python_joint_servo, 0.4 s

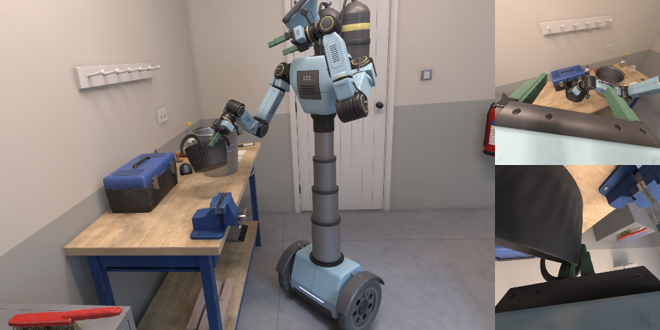R joints 29 12 -25 105 2 -82 29, 579 -161 1157, 75 1 -66, 2 100 3, 10. L joints 63 27 -6 128 -94 89 -2, 372 105 1535, 41 -87 -27, -90 -34 -26, 110. Torso joints 514. Camera 1296 1116 1506, -55 -78 -30, -79 60 -9
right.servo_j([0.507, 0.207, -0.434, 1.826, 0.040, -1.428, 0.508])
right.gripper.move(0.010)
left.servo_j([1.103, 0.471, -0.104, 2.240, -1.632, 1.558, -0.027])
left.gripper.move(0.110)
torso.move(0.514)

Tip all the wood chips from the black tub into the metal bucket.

right.servo_j([0.621, 0.132, -0.313, 1.875, -0.033, -1.614, 0.653])
right.gripper.move(0.000)
left.servo_j([1.103, 0.472, -0.103, 2.241, -1.631, 1.558, -0.025])
